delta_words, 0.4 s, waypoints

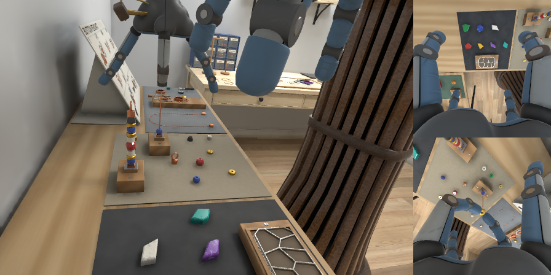R -85 151 586, 1 100 0, -17 0 99, 10, tips 0 -15 162, 125 0 173, 0 15 162, -122 0 174. L 89 26 223, -12 99 -3, -83 -8 55, 195, tips 0 110 179, 110 0 179, 0 -110 179, -110 0 179. Camera 319, 5 42 91, 99 -12 0

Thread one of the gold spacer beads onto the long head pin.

R down 13 away 1 tipaway 0 close 10t500502499i506500495m500497498r500500500 L near 1 tipaway 0
